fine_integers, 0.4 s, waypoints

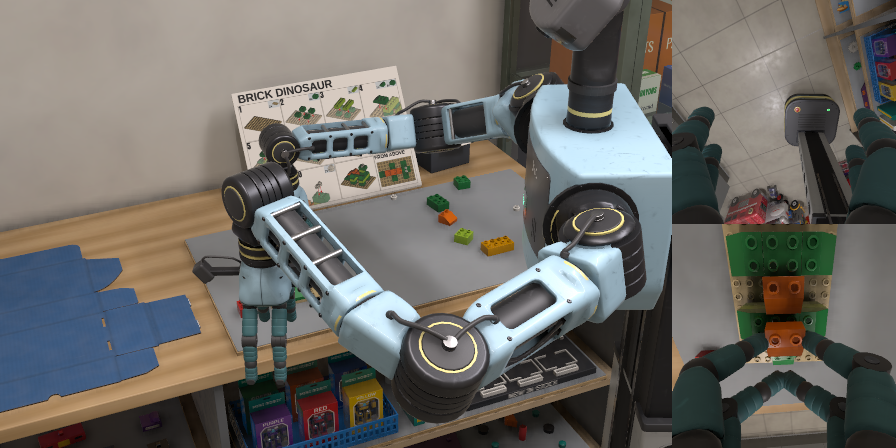R 533 -336 107, -3 -1 -100, -94 -35 4, 24, tips 18 -19 130, 19 21 131, -19 4 126, -19 -5 126. L 489 229 297, 0 0 -100, 0 -100 0, 112, tips 19 66 131, 19 -66 131, -19 -66 131, -19 66 131. Base. Camera 322 1175 1012, 7 -87 -49, -100 -6 -4
53317,-33574,10712,25541,-17757,-296,2428,1792,-1907,12983,1857,2141,13084,-1857,427,12623,-1857,-510,12619,48935,22866,29676,-31413,-2,35,11170,1857,6611,13104,1857,-6611,13102,-1857,-6611,13103,-1857,6615,13100,0,0,0

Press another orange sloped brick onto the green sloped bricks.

53476,-34087,10149,25522,-17787,-267,956,1809,1012,11570,1957,-2545,9789,-1857,-2619,10126,-1857,2562,10173,48921,22869,29682,-31411,-2,28,11170,1857,6611,13104,1857,-6611,13102,-1857,-6611,13103,-1857,6615,13100,-9,-3,-2
